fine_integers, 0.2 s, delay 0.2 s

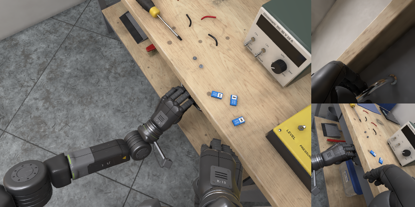R 429 -265 950, 0 0 -100, 100 0 0, 96, tips 15 -12 123, 21 106 124, 4 106 125, -13 107 122, -28 104 102. L 662 -219 796, 79 -56 -26, -21 15 -97, 8, tips 15 -34 124, 21 -55 126, 4 -58 125, -13 -60 122, -28 -60 109. Camera 361 -196 1482, 35 12 -93, 24 -97 -3
42941,-26489,94954,-22198,-22192,-1,9600,1492,-1201,12307,2112,10562,12425,393,10631,12533,-1256,10666,12163,-2815,10434,10224,66199,-21899,79577,-9799,18874,-14471,774,1507,-3382,12436,2092,-5548,12589,415,-5762,12538,-1254,-5964,12227,-2791,-5981,10933

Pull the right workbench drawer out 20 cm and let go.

42947,-26499,94940,-22210,-22197,4,9600,1492,-1200,12307,2112,10562,12425,393,10631,12533,-1256,10666,12164,-2815,10434,10224,66238,-21923,79514,-9806,18881,-14461,0,1505,-4119,12439,2091,-5127,12580,415,-5108,12542,-1245,-5935,12196,-2701,-5301,10937
